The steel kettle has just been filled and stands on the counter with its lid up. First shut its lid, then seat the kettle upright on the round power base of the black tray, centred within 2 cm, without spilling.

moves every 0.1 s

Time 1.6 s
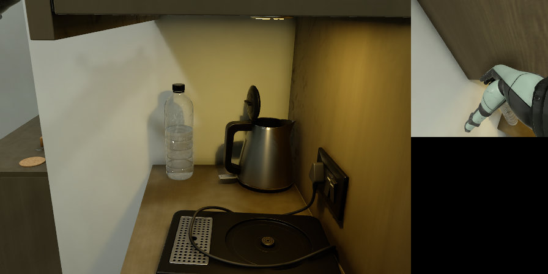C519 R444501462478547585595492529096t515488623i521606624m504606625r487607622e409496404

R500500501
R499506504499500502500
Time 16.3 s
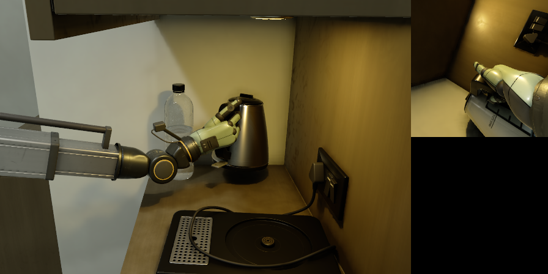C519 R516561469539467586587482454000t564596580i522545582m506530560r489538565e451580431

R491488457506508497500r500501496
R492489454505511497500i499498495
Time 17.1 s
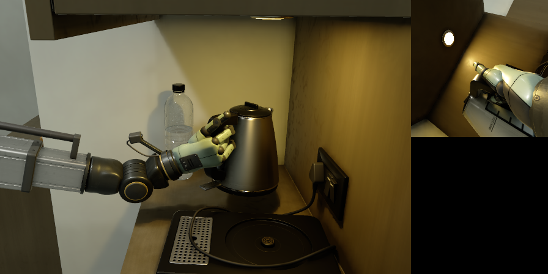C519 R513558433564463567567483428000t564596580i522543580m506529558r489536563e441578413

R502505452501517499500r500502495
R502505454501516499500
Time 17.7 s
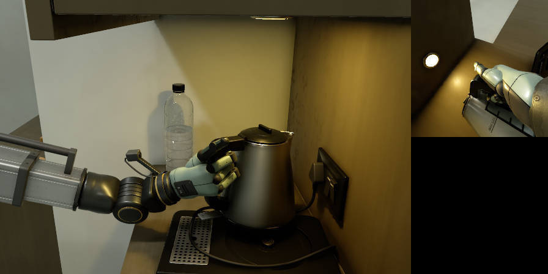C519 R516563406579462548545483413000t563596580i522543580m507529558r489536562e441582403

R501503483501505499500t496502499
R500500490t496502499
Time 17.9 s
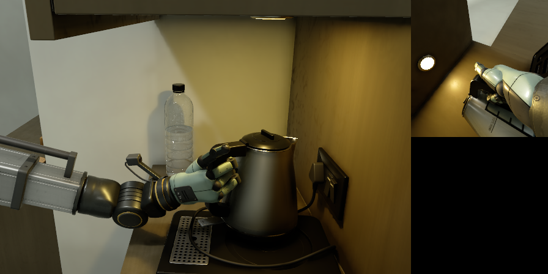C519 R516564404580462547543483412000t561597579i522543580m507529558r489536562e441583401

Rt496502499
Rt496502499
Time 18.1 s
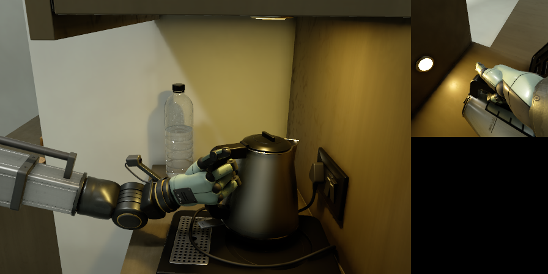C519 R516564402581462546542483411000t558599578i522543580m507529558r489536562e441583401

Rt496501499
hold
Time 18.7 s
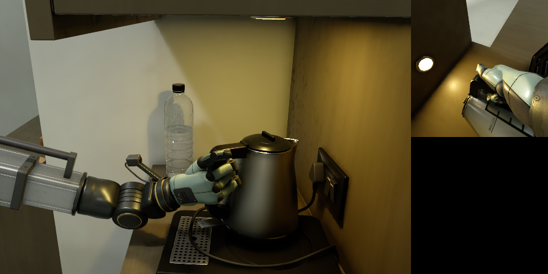C519 R516564402581462545542483411000t555600578i522543580m507529558r489536562e441583401

hold
hold
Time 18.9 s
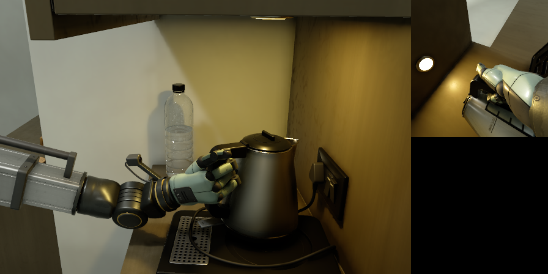C519 R516564402581462545542483411000t555600578i522543580m507529558r489536562e441583401

hold
R500497497501500498500
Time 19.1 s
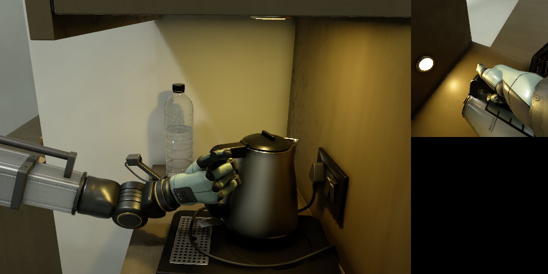C519 R516564402581462545542483411000t555600578i522543580m507529558r489536562e441583401

R500497493501500497500
R502499488
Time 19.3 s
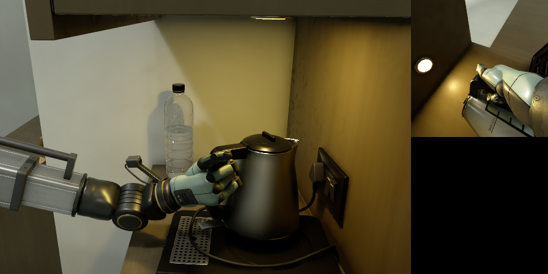C519 R516564401580461545542483411000t555600578i522543580m507529558r489536562e441583400

R502500484501500497500
R503501481501500497500
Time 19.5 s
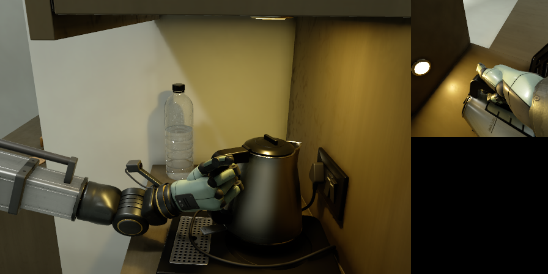C519 R517565397580461545542483411000t555600578i522543580m507529558r489536562e442584398

R502500481r499502495
R502499483
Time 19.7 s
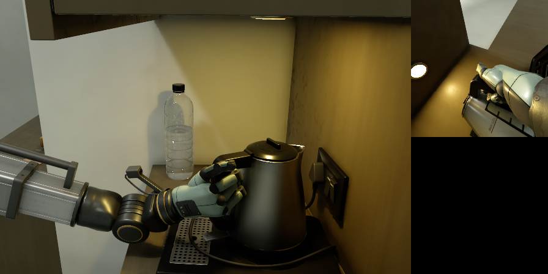C519 R517565394580460545542483411000t555600578i522543580m507529558r489536562e443585394

R502498485
R501497488i500499494
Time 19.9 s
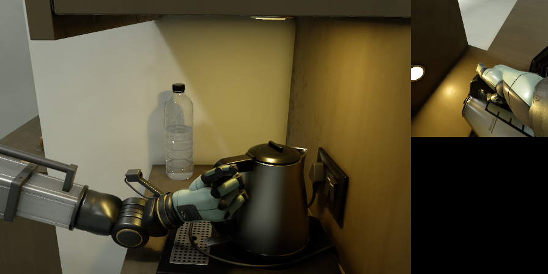C519 R518566391580460545542483411000t555600578i522543580m507529558r488536562e444585392

R501497491
hold
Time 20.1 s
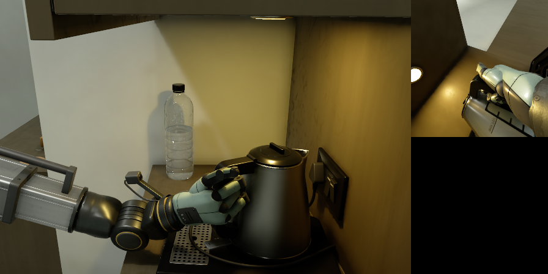C519 R518566389580460545542483411000t555600578i522542579m507529557r488536562e444585390

Ri500499494
hold
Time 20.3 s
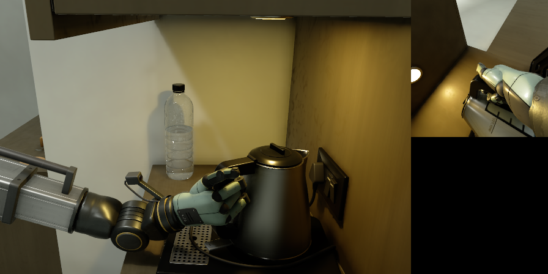C519 R518566389580460545542483411000t555600578i522542579m507529557r488536562e444585390

Rr500502495
hold
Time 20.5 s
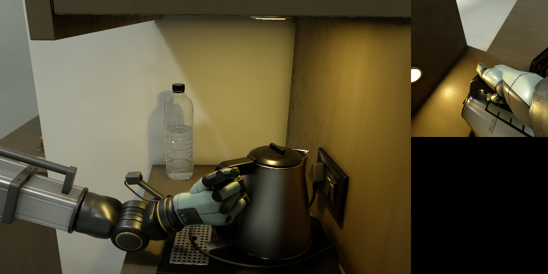C519 R518566389580460545542483411000t555600578i522542579m507529557r488536562e444585390

hold
R499497500
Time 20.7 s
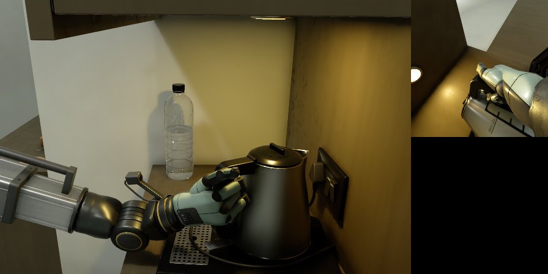C519 R518566389580460545542483411000t555600578i522542579m507528557r488536561e444585390

R500497499
R500498499
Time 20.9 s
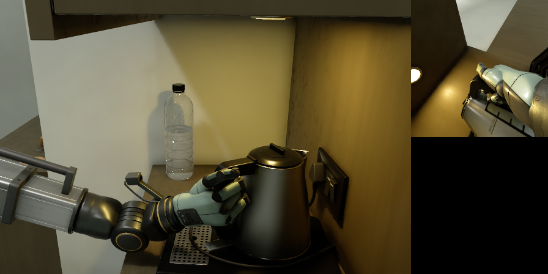C519 R518566388580460545542483411000t555600578i522542579m507528557r489536561e444585389

R500499500
R499500501500500498500
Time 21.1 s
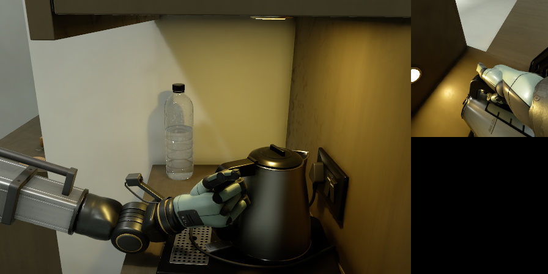C519 R518566388580460545542483411000t555600578i522542579m507528557r489536561e444586389

R499501502
R499502503499500498500i500499494
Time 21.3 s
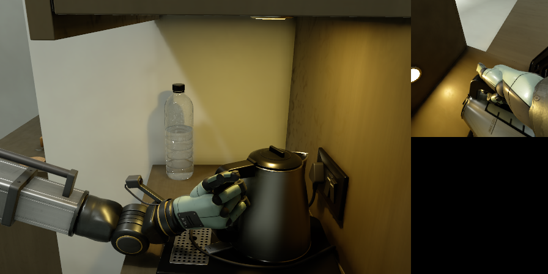C519 R518567388580460545542483411000t555600578i522542579m507528557r489536561e444587389

R499502503499500498500
hold
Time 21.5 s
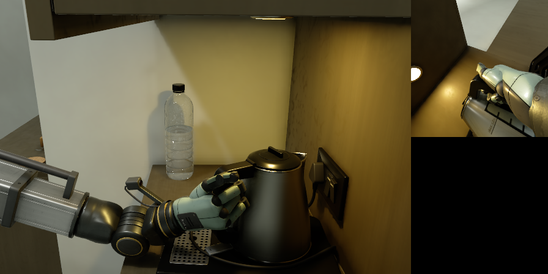C519 R518568388579460546542481411000t555600578i522542579m507528557r489536561e444587389

hold
R499501502500498500500i500499495m499502495
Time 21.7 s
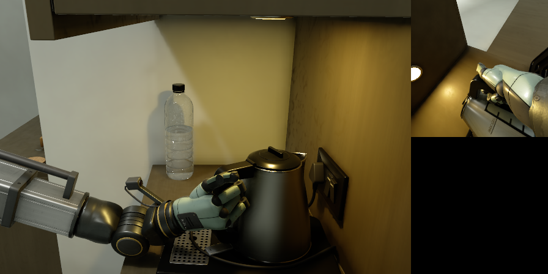C519 R518568388579460546542481411000t555600578i522542579m507528557r489536561e444587389

R498501503500496501500t501500500i500503502m499504510r500503505
R498501503500495501500t505498501i500511511m498517532r500513521
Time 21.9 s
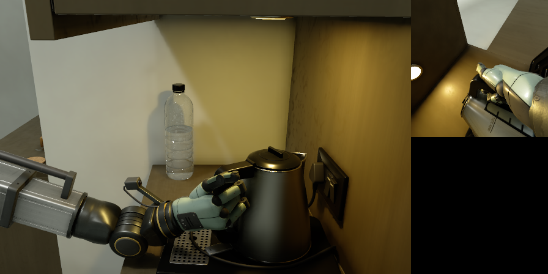C519 R518568389579462549545481413000t555600578i522544581m506529561r489537565e444587388

R498500503501495500500t505498501i500523518m498538544r499525533
R500499502501496500500t508497502i501521514m499537533r499523525
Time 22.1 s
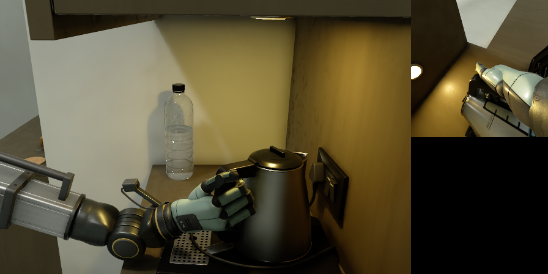C519 R517568389578462550547482414000t558598578i522552589m505544588r489547583e443587387

Rt506497501i501519510m500524516r499514514
R500498502500499501500i500513505m500511505r500509506
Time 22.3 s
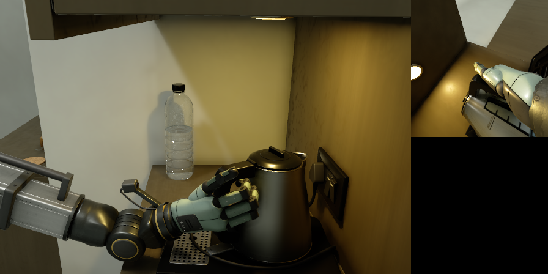C519 R517568389577462552549482414000t564596580i523567597m505567603r488561595e443587387

R500498502500500502500i500509504m500504502
R500498502500500502500
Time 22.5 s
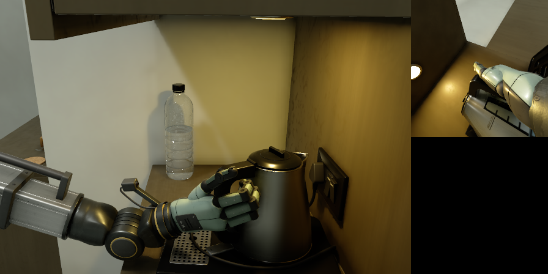C519 R517568389577463551549483414000t564596579i522573599m505570604r488564597e443587387

R500499502500500502500r500502502
R500499502500499502500i501500501
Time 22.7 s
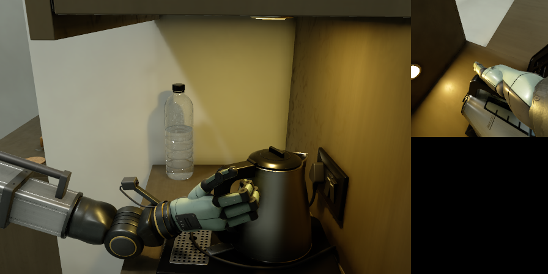C519 R517568389578463551549484414000t564595579i522573599m505570604r488565598e442586387

Ri501499500
R500499502500499502500i500495498r499501501
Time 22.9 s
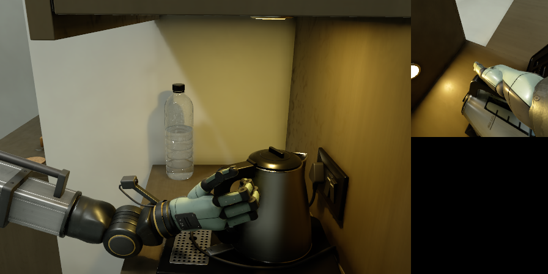C519 R517568389578464552550484415000t564595579i523573600m505570604r488565598e442586387

Ri500494498
R500499502499500502500i499493497
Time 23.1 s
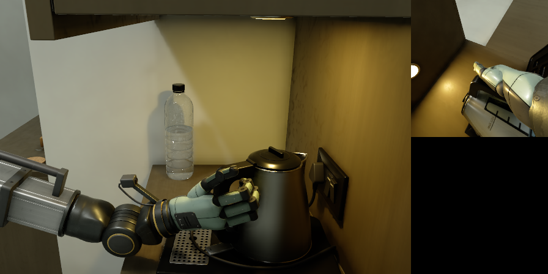C519 R517568389578465552550485415000t564595579i523571600m505570604r487565598e442585386

hold
R500500503500500501500i500494497
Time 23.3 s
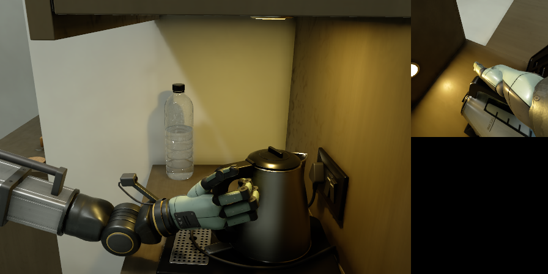C519 R517568389578467552550485415000t564595579i522569598m505570604r487565598e441584386

R500500502500500501500r500500501
R503500497
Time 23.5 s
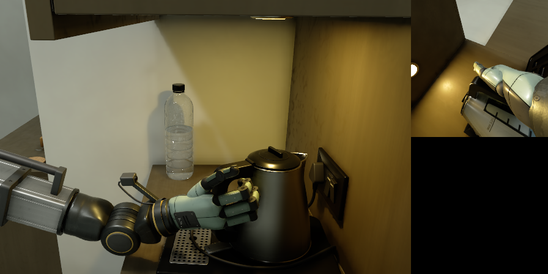C519 R517568389579467552551485415000t564595579i523569598m505570604r487565598e441584386

R505500491i500495498
R508500484
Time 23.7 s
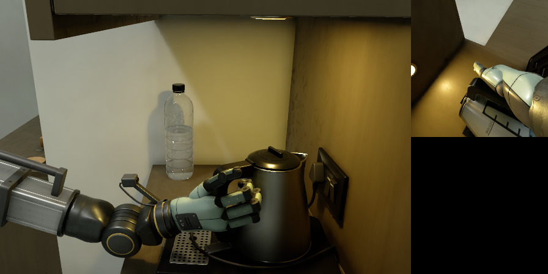C519 R518568387579467552551485415000t564595579i523564596m505570604r487565599e442584385

R508500478i500501501
R502499475i500503501
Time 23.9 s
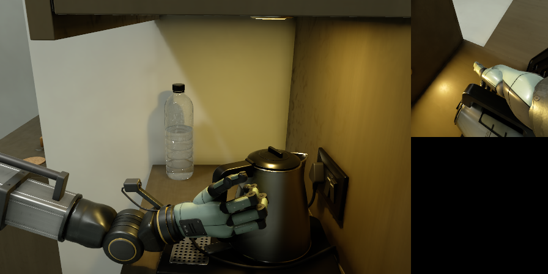C519 R520569382579467552551485415000t564595579i523565597m505570604r487565599e444584382

R493497475500501501500r500500499
R480494478500502504500
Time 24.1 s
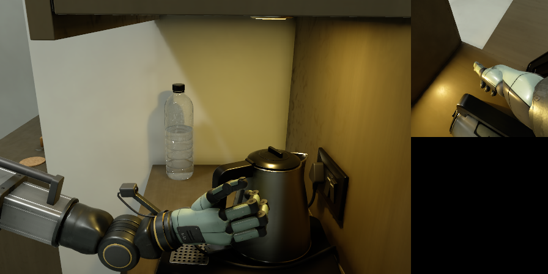C519 R519568377579468552550486415000t564595579i523567597m505570604r487565598e443584378

R469491482501504507500
R462489485501506510500
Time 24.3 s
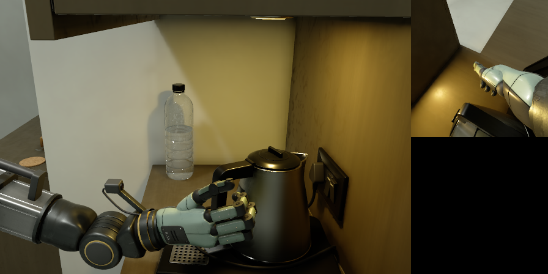C519 R513567374582472550549489413000t564595579i523567597m505570604r487565598e437581376

R460488487501506511500
R463489488500506510500
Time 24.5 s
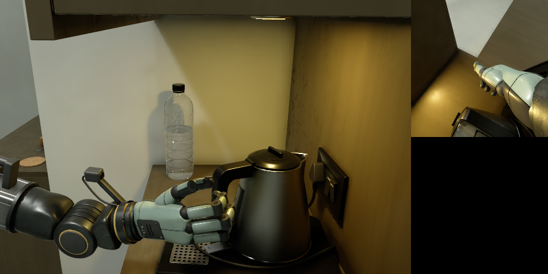C519 R505565371586478546546493412000t564595579i523567597m505570604r487565598e428576375

R469490490500505508500
R481494494500503505500
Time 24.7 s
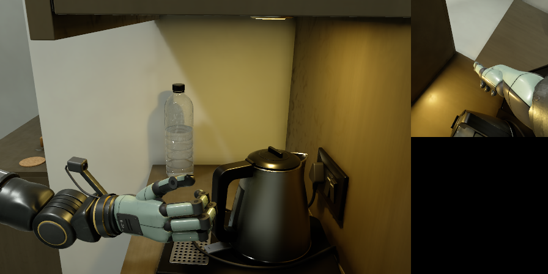C519 R500564369588482544543495410000t564595579i523567597m505570604r487565598e421572375

hold
hold
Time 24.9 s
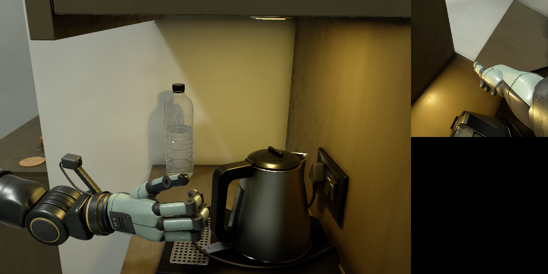C519 R499563368588483543543496410000t564595579i523567597m505570604r487565598e419570375

hold
hold
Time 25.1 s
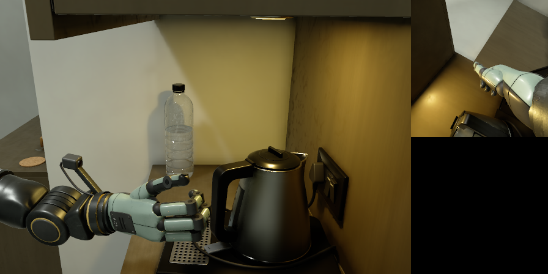C519 R499563368588483543543496410000t564595579i523567597m505570604r487565598e419570375

hold
hold
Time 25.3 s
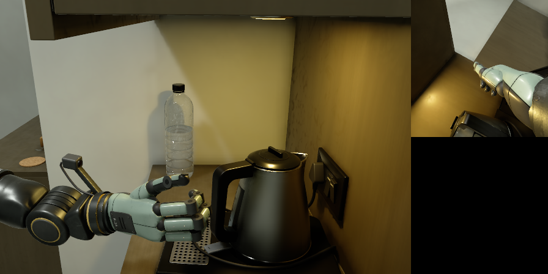C519 R499563368588483543543496410000t564595579i523567597m505570604r487565598e419570375

hold
R500499501
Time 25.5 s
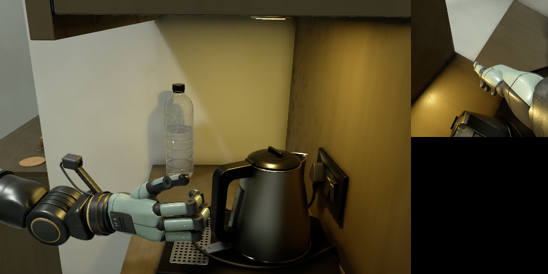C519 R499563368588483543543496410000t564595579i523567597m505570604r487565598e419570375

hold
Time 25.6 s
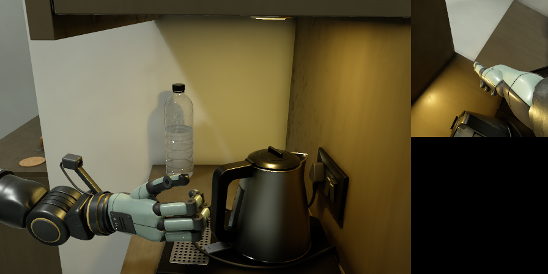C519 R499563368588483543543496410000t564595579i523567597m505570604r487565598e419570375

hold
hold
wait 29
done
